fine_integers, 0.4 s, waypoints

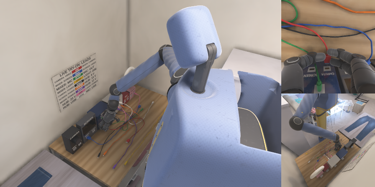R 605 -475 38, 24 6 -97, 25 96 13, 7, tips 0 -18 159, 15 6 161, -15 16 161. Base. Camera 96 514 1234, 19 -76 -61, -96 -28 4
60522,-47495,3821,3912,28809,1413,717,0,-1846,15933,1517,622,16112,-1517,1619,16066,0,0,0

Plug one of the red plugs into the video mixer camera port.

62169,-47796,4259,3726,28755,935,0,0,51,14715,1517,-1037,15015,-1517,109,15225,18,-10,1
